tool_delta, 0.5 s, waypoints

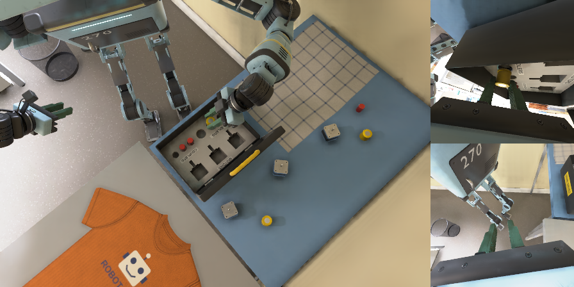R -509 845 409, 35 72 60, 87 -1 -50, 25. L -83 957 405, -68 72 -13, 18 0 -98, 28. Base. Camera 1829, -7 94 32, 100 7 0

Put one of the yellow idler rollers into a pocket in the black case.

L510500510500500500472 B500500500
